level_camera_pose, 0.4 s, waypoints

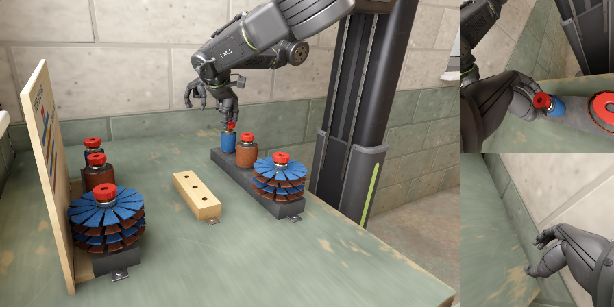R -113 246 1004, -2 100 1, -87 -3 49, 41, tips 12 12 104, 20 66 105, 5 66 105, -8 34 56, -18 33 50. L 4 236 775, -1 100 -1, -37 -1 -93, 26, tips 13 -20 104, 20 -60 106, 5 -58 105, -8 -34 48, -18 -34 44. Base. Camera 358, 1 39 92, 100 -4 0
R472562501498600501413497549041t500500500i500500500m500500500r500500500l500500500 L501559444499600499463499407026t500500500i500500500m500500500r500500500l500500500 B500500500

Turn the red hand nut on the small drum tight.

R472562501498600502413497549041l500499500 L502559444500600500402500478012t501483496i499510498m500509497r499500499l500500499
